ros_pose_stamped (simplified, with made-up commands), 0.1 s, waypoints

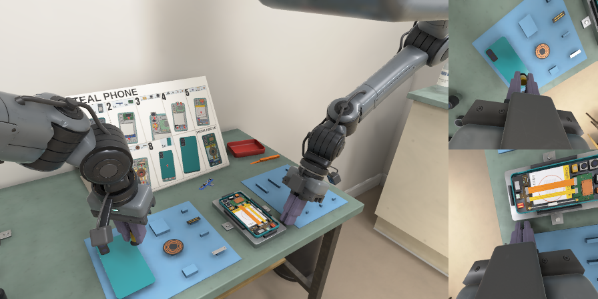R 160 -105 18, 0 43 -90, 100 0 0, 6. L 226 256 101, 18 -18 -97, -71 -71 0, 14. Base. Camera -221 378 521, 71 -52 -47, -57 -82 4
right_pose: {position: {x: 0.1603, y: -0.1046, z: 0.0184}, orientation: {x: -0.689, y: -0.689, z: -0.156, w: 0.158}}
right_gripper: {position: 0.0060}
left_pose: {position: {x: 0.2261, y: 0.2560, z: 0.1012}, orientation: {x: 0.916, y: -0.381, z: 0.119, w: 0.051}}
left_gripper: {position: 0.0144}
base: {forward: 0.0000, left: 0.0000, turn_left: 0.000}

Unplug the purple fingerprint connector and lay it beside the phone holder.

right_pose: {position: {x: 0.1614, y: -0.1036, z: 0.0161}, orientation: {x: -0.690, y: -0.689, z: -0.157, w: 0.158}}
right_gripper: {position: 0.0050}
left_pose: {position: {x: 0.2266, y: 0.2557, z: 0.1019}, orientation: {x: 0.915, y: -0.381, z: 0.120, w: 0.047}}
left_gripper: {position: 0.0000}
base: {forward: -0.0002, left: -0.0003, turn_left: 0.000}
